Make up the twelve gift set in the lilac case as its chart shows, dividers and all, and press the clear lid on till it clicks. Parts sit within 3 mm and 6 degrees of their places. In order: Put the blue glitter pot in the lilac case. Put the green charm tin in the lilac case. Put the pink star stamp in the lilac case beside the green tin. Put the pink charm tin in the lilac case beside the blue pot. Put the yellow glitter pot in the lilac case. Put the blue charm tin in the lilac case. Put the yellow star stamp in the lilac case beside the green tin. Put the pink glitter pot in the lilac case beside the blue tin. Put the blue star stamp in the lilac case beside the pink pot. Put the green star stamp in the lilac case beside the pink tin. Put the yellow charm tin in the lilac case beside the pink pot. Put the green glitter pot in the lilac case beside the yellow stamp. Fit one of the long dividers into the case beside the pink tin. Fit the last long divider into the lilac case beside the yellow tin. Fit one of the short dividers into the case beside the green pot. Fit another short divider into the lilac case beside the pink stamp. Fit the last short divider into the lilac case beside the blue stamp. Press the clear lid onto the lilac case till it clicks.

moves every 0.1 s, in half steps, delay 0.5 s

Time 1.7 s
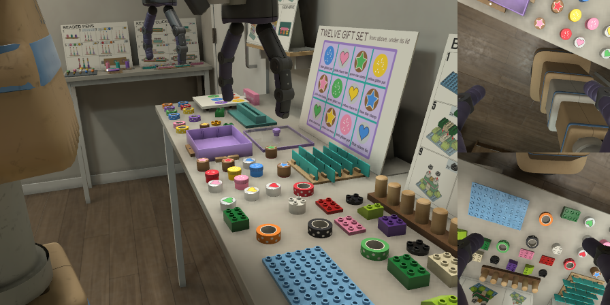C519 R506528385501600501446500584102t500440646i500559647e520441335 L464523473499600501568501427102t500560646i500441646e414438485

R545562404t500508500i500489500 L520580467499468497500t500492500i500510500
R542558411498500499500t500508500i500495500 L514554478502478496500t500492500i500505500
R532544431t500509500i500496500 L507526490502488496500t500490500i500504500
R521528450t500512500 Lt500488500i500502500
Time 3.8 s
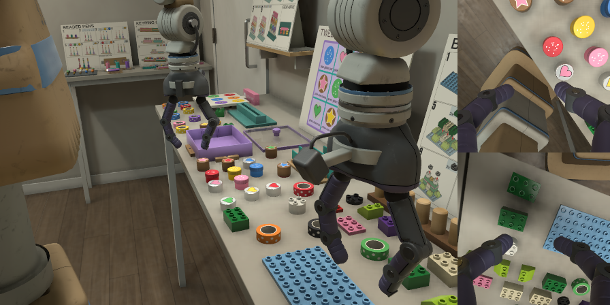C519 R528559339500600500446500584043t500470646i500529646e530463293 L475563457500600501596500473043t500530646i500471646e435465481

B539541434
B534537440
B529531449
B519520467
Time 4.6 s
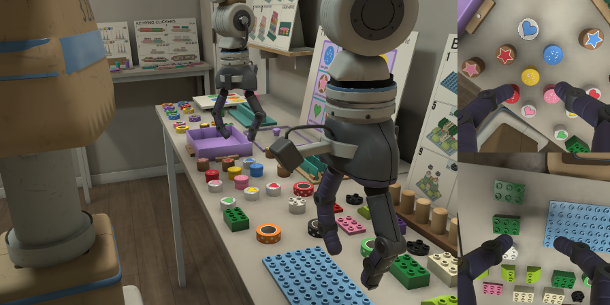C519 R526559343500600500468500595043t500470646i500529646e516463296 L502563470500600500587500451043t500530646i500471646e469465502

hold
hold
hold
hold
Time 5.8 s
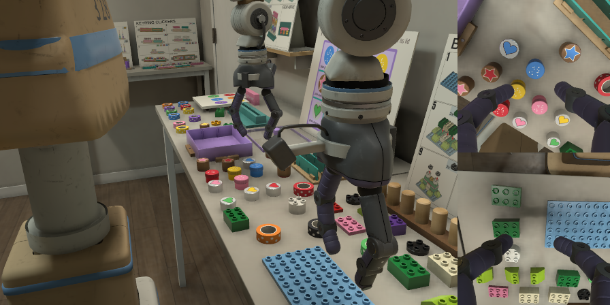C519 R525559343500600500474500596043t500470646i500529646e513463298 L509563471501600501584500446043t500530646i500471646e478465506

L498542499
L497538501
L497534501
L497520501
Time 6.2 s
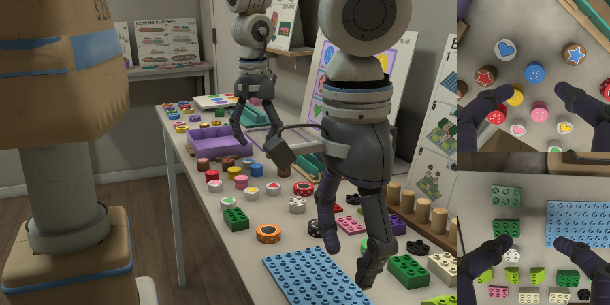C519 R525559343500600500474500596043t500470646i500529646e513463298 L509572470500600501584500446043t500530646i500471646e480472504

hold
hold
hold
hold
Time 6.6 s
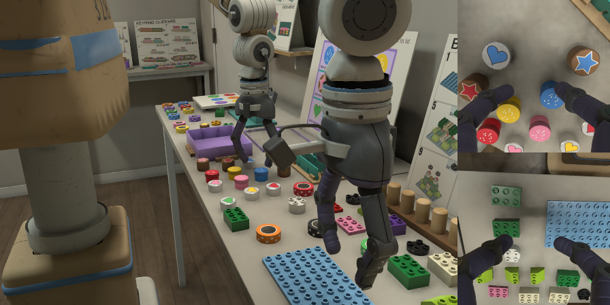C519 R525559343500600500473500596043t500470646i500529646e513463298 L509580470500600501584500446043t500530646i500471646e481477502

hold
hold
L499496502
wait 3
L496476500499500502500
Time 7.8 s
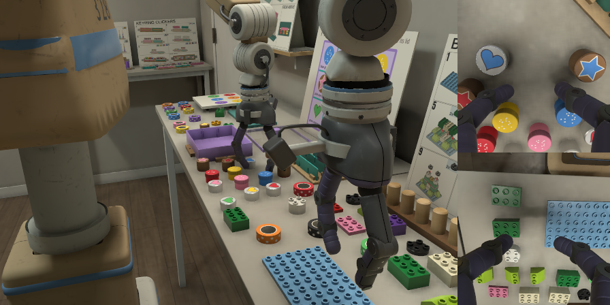C519 R525559343500600500474500596043t500470646i500529646e513463298 L509582470500600501584500446043t500530646i500471646e481478502

L513492449
L514500447
L510516461
L504530480
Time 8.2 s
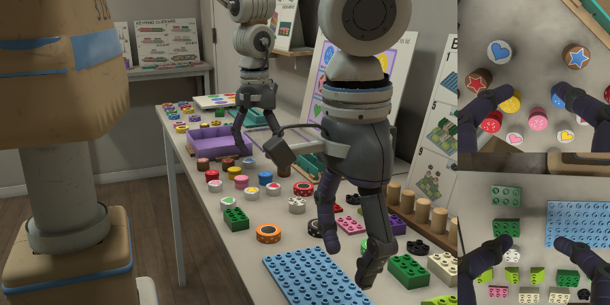C519 R525559343500600500473500596043t500470646i500529646e513463298 L509572469500600500584500446043t500530646i500471646e480472503

L498538495
L496540500
L497536501
L497532501
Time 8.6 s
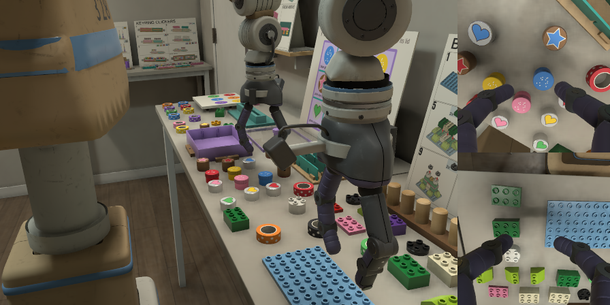C519 R525559343500600500474500596043t500470646i500529646e513463298 L513571459499600500584501446043t500530646i500471646e484473494

L497518501
hold
hold
L497498501
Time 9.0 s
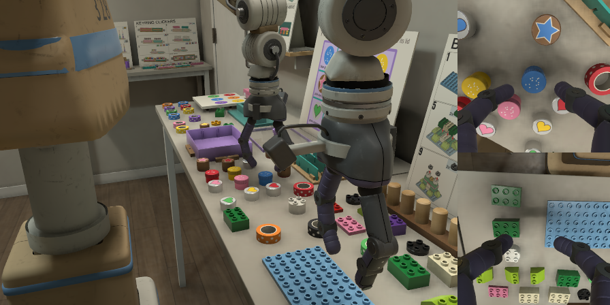C519 R525559343500600500473500596043t500470646i500529646e513463298 L513579457499600500584501446043t500530646i500471646e485479491

Lt500495500i500504501
hold
Lt500494500i500505500
Lt500494500i500506500
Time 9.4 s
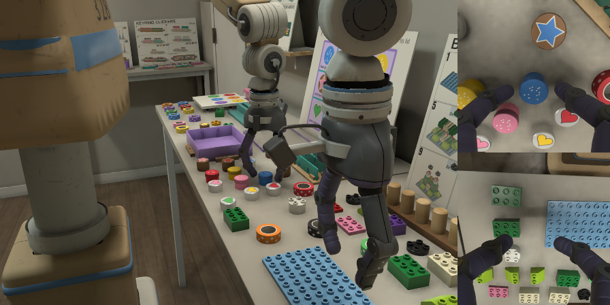C519 R525559343500600500474500596043t500470646i500529646e513463298 L513582457500600500584501446043t500530646i500471646e485481491

Lt500495500i500506500
Lt500494500i500506500
Lt500497499i500504499
Lt500493497i500510496
Lt500490496i500516494
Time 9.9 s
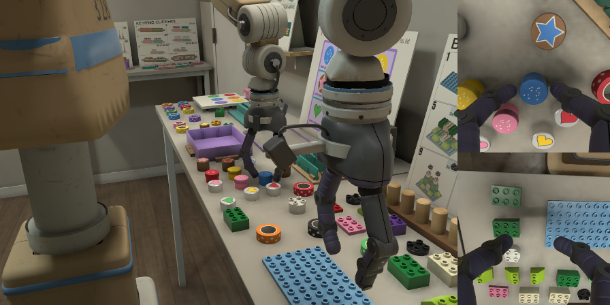C519 R525559343500600500474500596043t500470646i500529646e513463298 L513582457500600500584500446034t500525646i500475647e485481491

Lt500489496i500517494
L497494501t500488496i500517494
L497474501
L497450503e497460507
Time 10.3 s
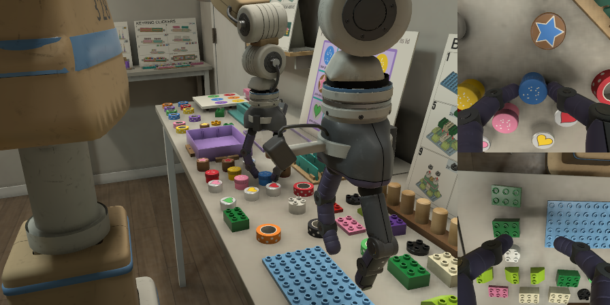C519 R525559343500600500474500596043t500470646i500529646e513463298 L513582457500600500584500446026t500521646i500478647e485481491

L495434507t500489496
L491430516
L487444536500498500500
L479466560
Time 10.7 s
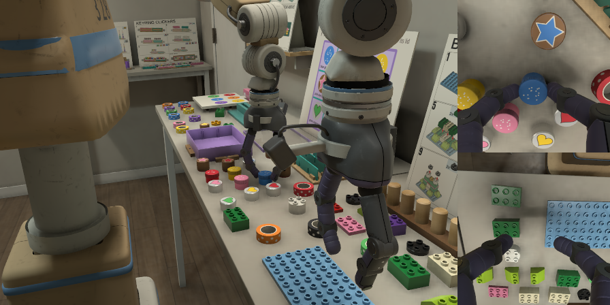C519 R525559343500600500473500596043t500470646i500529646e513463298 L513581457500600500584500446025t500520646i500479647e485480491

L471484583
L465492603500498500500
L461496612
L460498614499498502500
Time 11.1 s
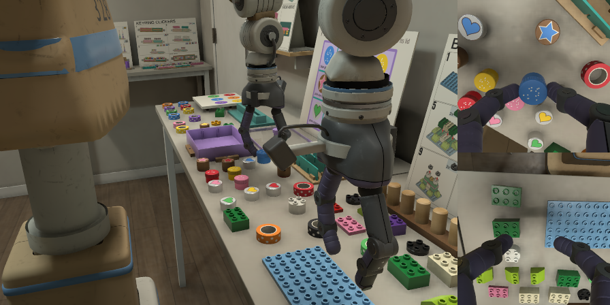C519 R525559343500600500473500596043t500470646i500529646e513463298 L512568461500600500584500446025t500520646i500479647e483470497

L460498615499498502500
L462498614500498500500
L460498614500498500500
L460498614
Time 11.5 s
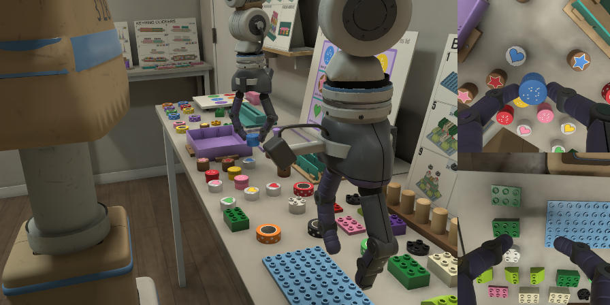C519 R525559343500600500474500596043t500470646i500529646e513463298 L507566477501600500585499447025t500520646i500479647e477467509

L460498614502498501500
L464498606e438516539
L469500593502498501500e447522532
L475504574e466518518
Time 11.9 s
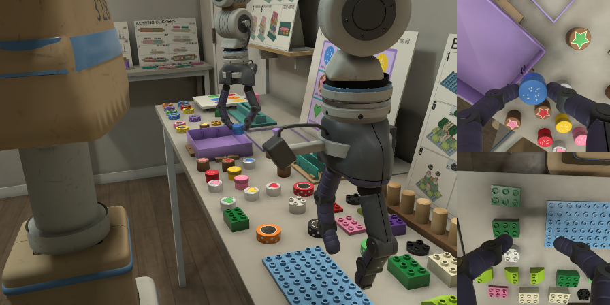C519 R525559343500600500474500596043t500470646i500529646e513463298 L499566501500600499586499448025t500520646i500479647e463467525

L483514551e486512507
L486522533e497512501
L494516515501498498500
hold
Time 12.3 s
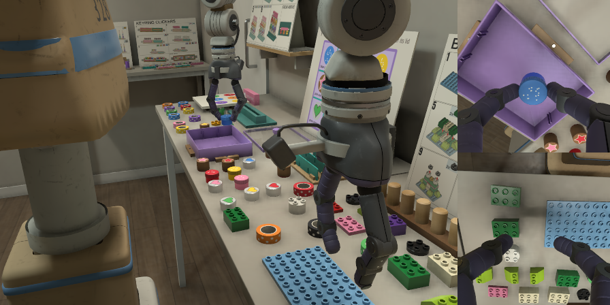C519 R525559343500600500474500596043t500470646i500529646e513463298 L491566526500600499586500450025t500520646i500479647e446469537

L498498499
hold
hold
hold
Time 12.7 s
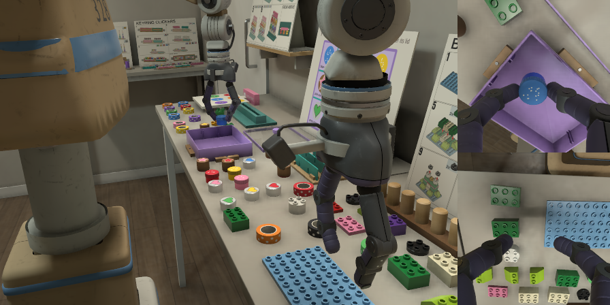C519 R525559343500600500473500596043t500470646i500529646e513463298 L489570534500600500587500450025t500520646i500479647e443471538

L500496496
hold
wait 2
L498510495
L497526492
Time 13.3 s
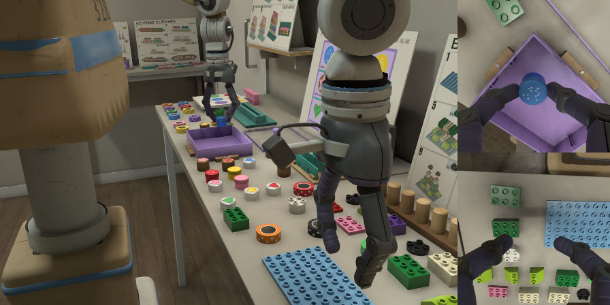C519 R525559343500600500474500596043t500470646i500529646e513463298 L489570534500600500587500451025t500520646i500479647e443472538

L497538492
L498540495
L497534497
L498524499
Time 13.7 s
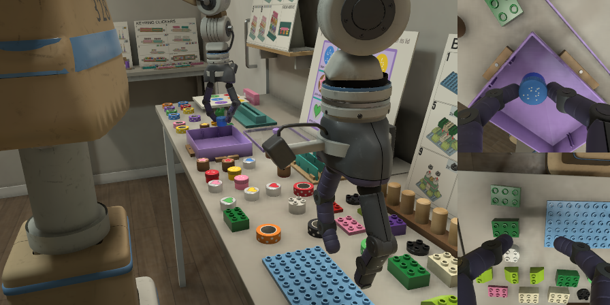C519 R525559343500600500473500596043t500470646i500529646e513463298 L489571533501600500587499451025t500520646i500479647e443472538

L498512499
hold
hold
hold
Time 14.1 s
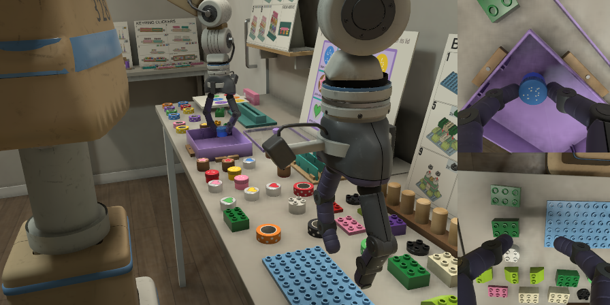C519 R525559343500600500474500596043t500470646i500529646e513463298 L489579532500600500587500451025t500520646i500479647e445475537

Lt500494498i500509497
Lt500499500i500501500
Lt500502500i500498500
Lt500504500i500496500
Lt500506500i500495500
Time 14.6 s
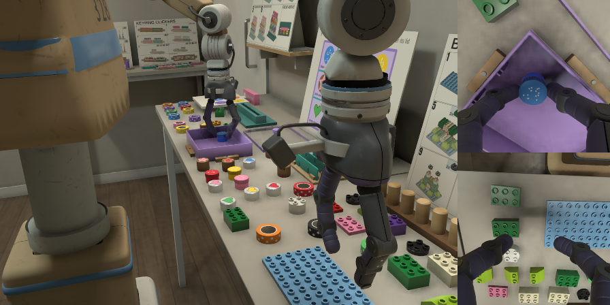C519 R525559343500600500474500596043t500470646i500529646e513463298 L489581532500600500587500451026t500521646i500478647e446477537

hold
Li500498500
hold
L494498493
L488502482
L483504473
L482504471
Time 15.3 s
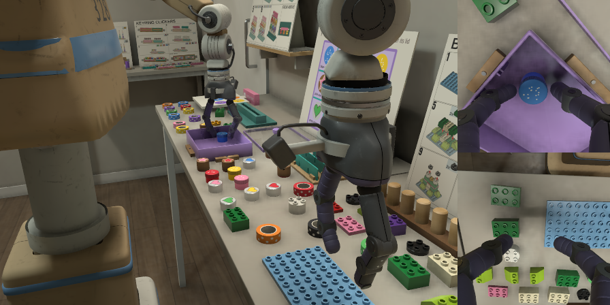C519 R525559343500600500474500596043t500470646i500529646e513463298 L489581532500600500587500451038t500527646i500473647e446477537

L485502479
L491500490
hold
hold
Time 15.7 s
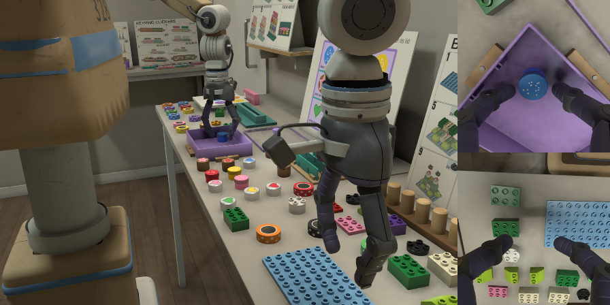C519 R525559343500600500473500596043t500470646i500529646e513463298 L488582530500600500587500451038t500528646i500473647e445477537

hold
hold
Lt500488500i500513500
hold
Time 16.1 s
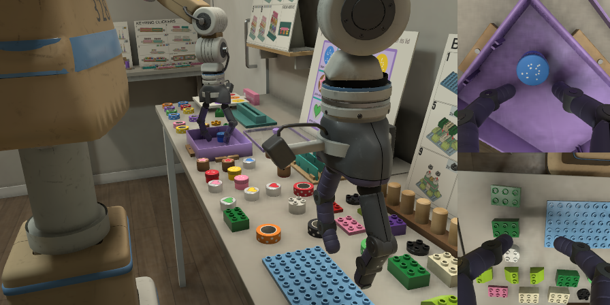C519 R525559343500600500474500596043t500470646i500529646e513463298 L486583527500600500587500451038t500528646i500473647e444478538

Lt500488500i500513500
Lt500496499i500506498
Lt500497500i500504500
Lt500496499i500507498
Lt500500501i500499500
L501496498500498500500t500499500i500499500
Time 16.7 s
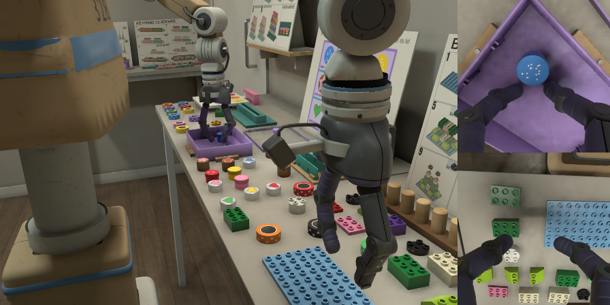C519 R525559343500600500473500596043t500470646i500529646e513463298 L486583527500600500587500451017t500517646i500483647e444478538

L503496503502496501500i500498501
L506498511
L507498518
L510498522
L512496523
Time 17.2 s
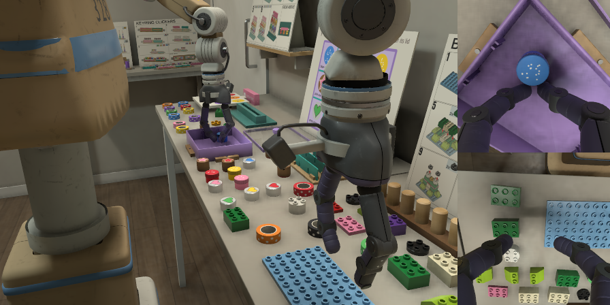C519 R525559343500600500474500596043t500470646i500529646e513463298 L486583527500600500587500451007t500512646i500489646e444478538

L510496522
L508496517
hold
hold
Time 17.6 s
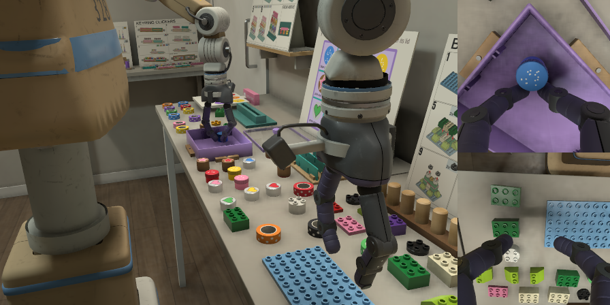C519 R525559343500600500474500596043t500470646i500529646e513463298 L487583530500600500588500452007t500512646i500488647e446478537

hold
L497488497
L496474494
L495454496
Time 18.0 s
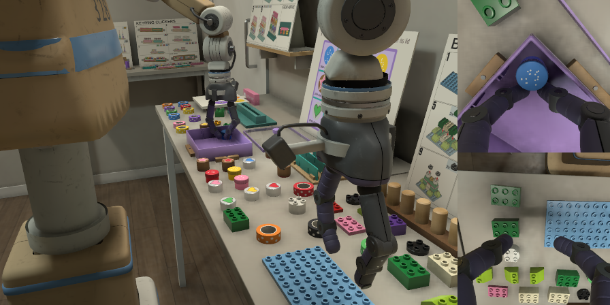C519 R525559343500600500473500596043t500470646i500529646e513463298 L490583534500600500588500452007t500512646i500488647e447478537

L496438494
L498432484499494502500
L500438465499488502500
L501460442500480500500
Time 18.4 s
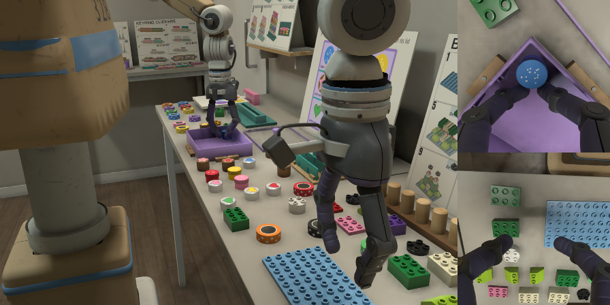C519 R525559343500600500474500596043t500470646i500529646e513463298 L490581533500600501588500452007t500512646i500488647e446477537

L501480420500472500500
L502492399499464502500
L504496384497460501500
L502498377497458501500
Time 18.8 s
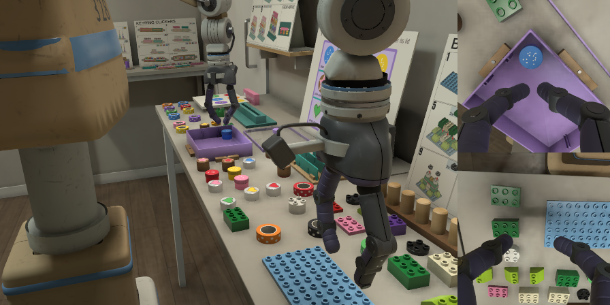C519 R525559343500600500474500596043t500470646i500529646e513463298 L489570531500600500589500455007t500512646i500488647e443473538

L502498377500458500500
L502498377500456500500
Re502500501 L501498379498456499500e576504439
L501498379498456499500e577490426
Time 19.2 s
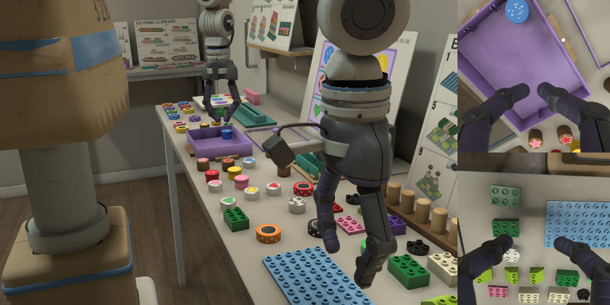C519 R525559343500600500474500596043t500470646i500529646e513463298 L490566511500600501597500478007t500512646i500488647e450472535

L501498379497456501500e576488413
L501498379499456502500e571504409
L503496380498456499500e562500405
Re501504503 L500498383498456499500e555496395
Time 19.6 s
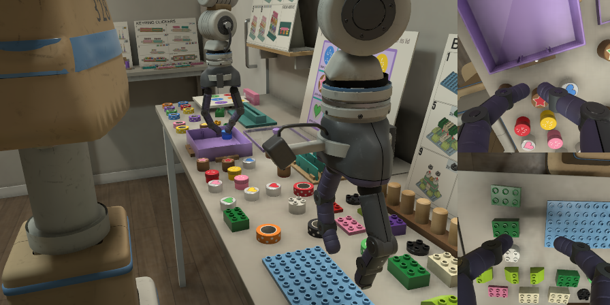C519 R525559343500600500473500596043t500470646i500529646e513463298 L491566486500600501600500508007t500512646i500488647e464473525

L502496383498456499500e543500394
L501498385500458500500e536508394
L502498388498460499500e526498394
L501498411498468499500e513496412
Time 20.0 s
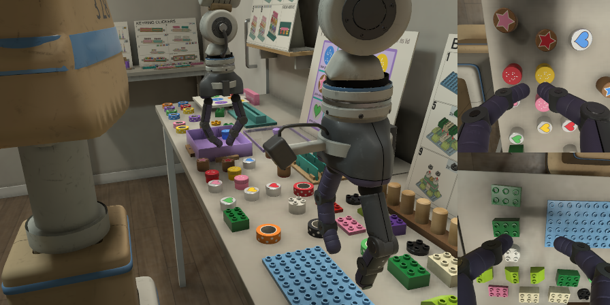C519 R525559343500600500474500596043t500470646i500529646e513463298 L492566461500600501593500538007t500512646i500488647e479472506

L500498439498476499500e507500442
L499498471
hold
hold
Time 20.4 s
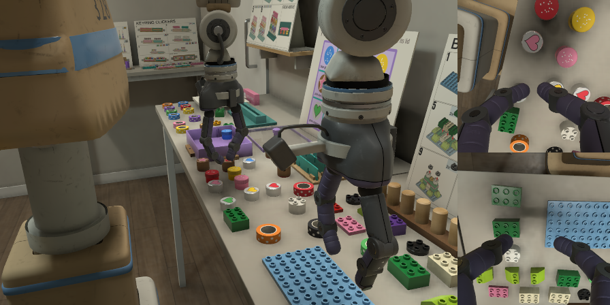C519 R525559343500600500473500596043t500470646i500529646e513463298 L493566437500600501578500563007t500512646i500488647e487472483

hold
hold
hold
L497498503
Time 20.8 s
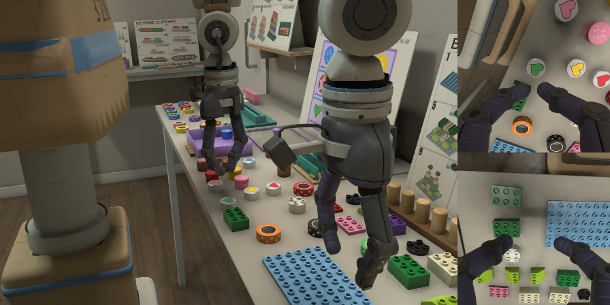C519 R525559343500600500473500596043t500470646i500529646e513463298 L493566428500600500570500571007t500512646i500488647e488472475

L496498505
L496498505
hold
hold
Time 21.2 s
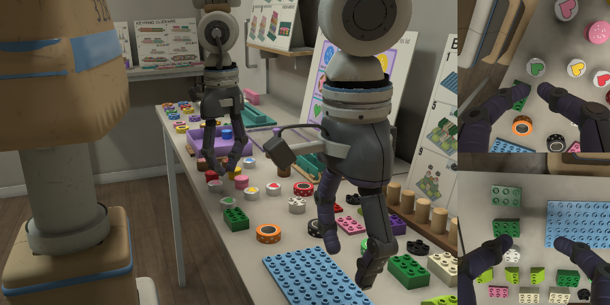C519 R525559343500600500474500596043t500470646i500529646e513463298 L493566428500600500571500571007t500512646i500488647e488472475

hold
L498514504500498500500t500512500i500488500
L498532506t500518500i500482500
L498542506500498500500
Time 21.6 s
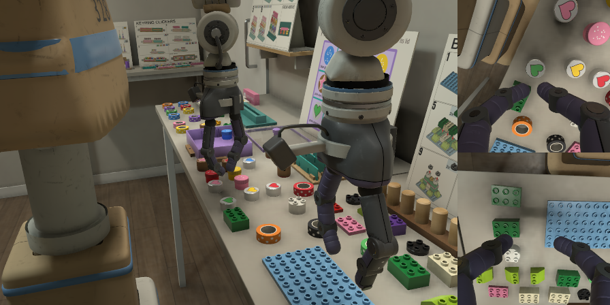C519 R525559343500600500473500596043t500470646i500529646e513463298 L493566429500600500571500571007t500512646i500488647e488472476

L498540504t500508500
L497536501
L497530501
L497526501
L497524501
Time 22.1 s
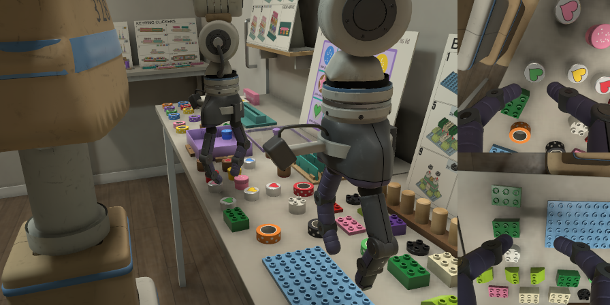C519 R525559343500600500474500596043t500470646i500529646e513463298 L493571429500600500570500572033t500525646i500476647e488475476

L497524501
L497522501
L497512501
hold
